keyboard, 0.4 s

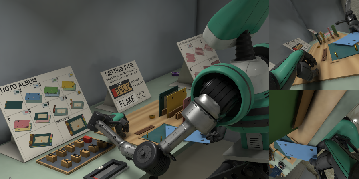R 292 739 1637, -69 5 -72, -7 99 14, 13, tips 15 33 125, 23 61 126, 6 61 125, -10 40 66, -22 39 59. L -40 717 1625, 33 86 40, -27 49 -83, 12, tips 15 -34 124, 21 -61 126, 4 -61 125, -12 -61 122, -28 -64 109. Base. Camera 1522, 0 31 95, 100 0 0

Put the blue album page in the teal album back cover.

R> r1 x13 thumb 0 6 0 index 0 -6 0 middle 0 -5 0 L> z22
